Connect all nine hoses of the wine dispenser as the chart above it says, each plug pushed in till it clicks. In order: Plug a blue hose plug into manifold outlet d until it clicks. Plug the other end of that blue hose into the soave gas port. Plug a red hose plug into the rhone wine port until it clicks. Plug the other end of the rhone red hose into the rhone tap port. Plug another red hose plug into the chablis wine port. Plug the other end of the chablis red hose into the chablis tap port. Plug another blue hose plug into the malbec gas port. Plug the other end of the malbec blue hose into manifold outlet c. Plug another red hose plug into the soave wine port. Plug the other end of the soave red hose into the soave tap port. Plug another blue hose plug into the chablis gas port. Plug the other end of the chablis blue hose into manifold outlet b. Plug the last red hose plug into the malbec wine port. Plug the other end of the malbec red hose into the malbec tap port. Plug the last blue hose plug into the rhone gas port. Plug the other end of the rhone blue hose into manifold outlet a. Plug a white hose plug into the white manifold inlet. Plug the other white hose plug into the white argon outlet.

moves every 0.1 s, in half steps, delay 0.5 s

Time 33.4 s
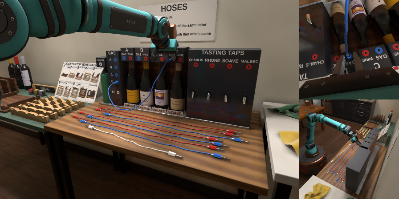C519 R523528488534561572410500543026

R396476404494486501500
R381488422496478500500
R366502442496472500500
R357512458497466499500
R354522473497462499500
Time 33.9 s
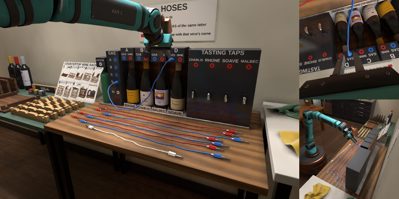C519 R513522470534562571410500543026

R352530482497460499500
R354542495499458498500
R356552505500458500500
R361560516500458500500
R368570525500458500500
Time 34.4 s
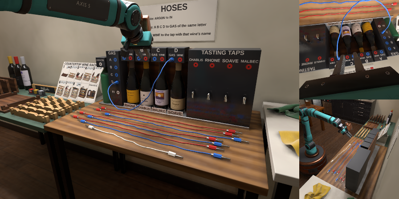C519 R486522458521564574403502525026

R375578534500458498500
R383584541500458498500
R388588547500460498500
R388590549500460500500
R390590549500460500500
